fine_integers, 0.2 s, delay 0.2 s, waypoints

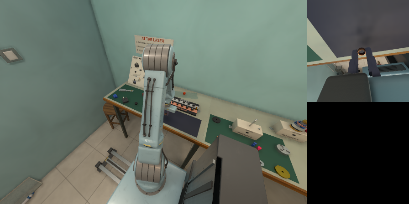R 155 -383 55, 0 1 -100, -100 0 0, 17. Base. Camera -20 113 647, 36 -64 -68, -87 -49 0
15539,-38314,5458,-22190,22145,96,1710,0,0,0

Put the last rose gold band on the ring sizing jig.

15961,-47174,6359,-22220,22176,133,24,-50,14,0
